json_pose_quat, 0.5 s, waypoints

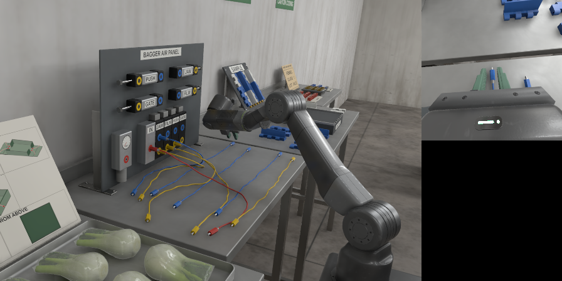R 681 -478 45, 0 -70 -71, -100 0 0, 24. Base. Camera 52 1123 538, 40 -87 -29, -90 -43 6
{"arm": {"position": [0.681, -0.478, 0.045], "rotation": [0.270, 0.653, -0.655, 0.269], "gripper": 0.024}, "base": [0.000, 0.000, 0.000]}

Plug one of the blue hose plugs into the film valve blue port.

{"arm": {"position": [0.682, -0.478, 0.017], "rotation": [0.270, 0.654, -0.653, 0.269]}}
